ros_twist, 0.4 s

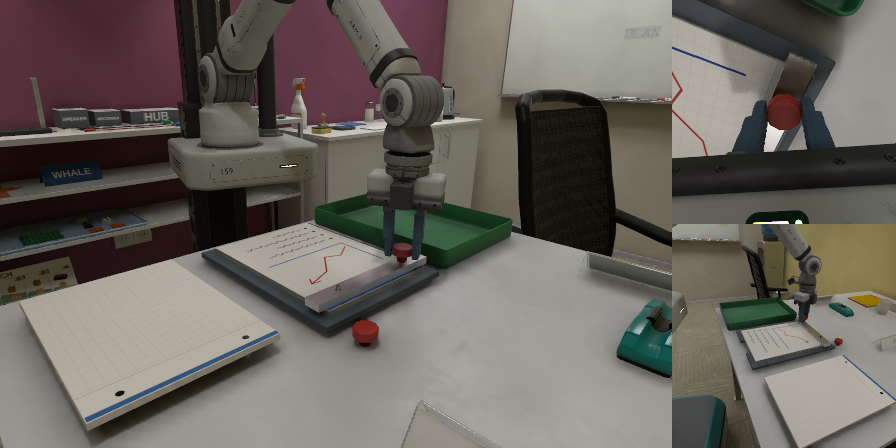R 672 102 60, 0 1 -100, 73 68 0, 32. Base. Camera 1188 -293 318, -83 45 -32, 47 88 1

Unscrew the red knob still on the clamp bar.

twist: {linear: {x: 0.000, y: 0.000, z: 0.003}, angular: {x: 0.00, y: -0.01, z: 2.26}}
gripper: {position: 0.022}
cmd_vel: {linear: {x: 0.000, y: 0.000}, angular: {z: 0.000}}
